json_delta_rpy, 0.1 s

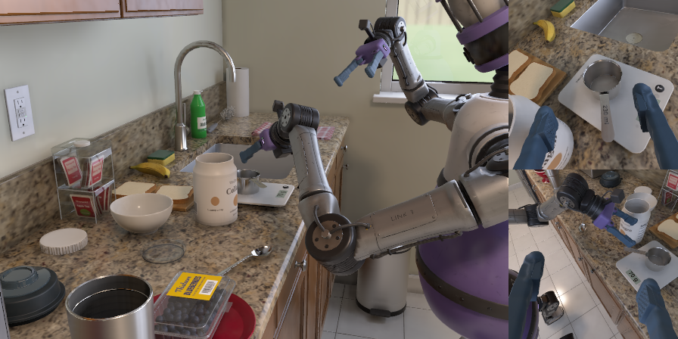R 367 -248 1257, 39 74 -54, 73 -61 -30, 100. L 582 -93 1072, 57 -58 -58, -71 -70 0, 83. Camera 269 1133 1438, 25 -92 -31, -97 -26 -1

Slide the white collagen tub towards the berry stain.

{"left": {"position": {"x": 2.2, "y": 8.8, "z": 13.7}, "rotation": {"roll": 0.1, "pitch": 0.0, "yaw": 4.0}, "grip": 0.94}}
